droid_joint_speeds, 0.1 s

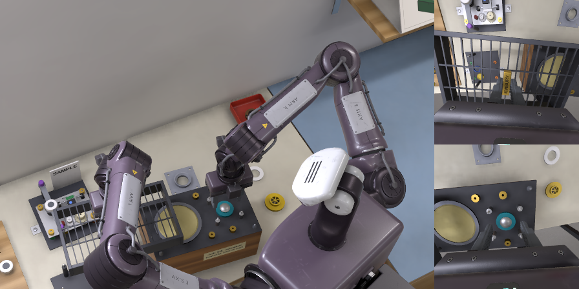R joints 122 23 -110 121 -69 21 31, 370 -48 190, 0 0 -100, -41 -91 0, 55. L joints 138 36 -134 105 -69 33 -54, 486 216 245, 0 0 -100, -41 -91 0, 14. Torso joints 818. Base. Camera -234 713 1802, 38 -44 -82, -69 -72 7

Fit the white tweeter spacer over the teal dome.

[0.12, 0.53, -0.21, 0.06, -0.14, 0.02, -0.52, 0.47, -0.01, -0.02, 0.00, -0.02, 0.00, 0.00, 0.00, 1.00, 0.000, 0.000, 0.000, 0.00]
